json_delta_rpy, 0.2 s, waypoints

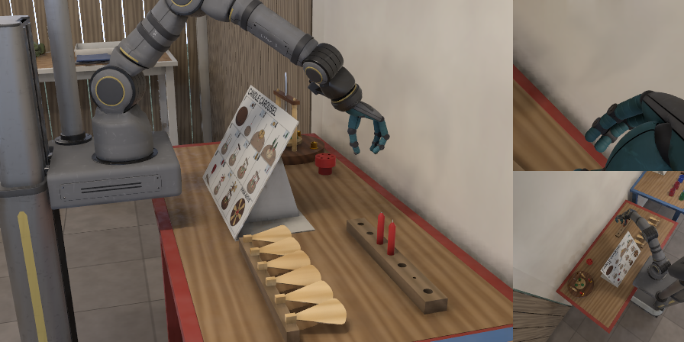R 558 -221 211, 0 1 -100, 100 0 0, 26, tips 12 20 104, 20 59 105, 6 59 105. Base. Camera 46 -1332 594, 22 92 -34, 97 -24 -2

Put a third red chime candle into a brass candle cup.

{"arm": {"position": {"x": -4.3, "y": -55.2, "z": -30.3}, "rotation": {"roll": -0.2, "pitch": -0.2, "yaw": -0.1}, "thumb": {"thumb_x": 0.2, "thumb_y": 0.3, "thumb_z": 0.0}, "index": {"index_x": 0.0, "index_y": -0.6, "index_z": 0.0}, "middle": {"middle_x": -0.1, "middle_y": -0.6, "middle_z": 0.0}}, "base": {"forward": 0.0, "left": -0.1, "turn_left": 0.0}}
